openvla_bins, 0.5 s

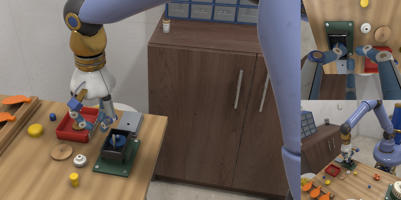R -115 50 758, 0 81 59, -73 -40 55, 20, tips 0 -18 147, 16 9 147, -16 9 147. Camera 600, -1 -80 -60

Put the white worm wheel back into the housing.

95 163 136 128 128 128 36 128 128 128 128 128 128 128 128 128
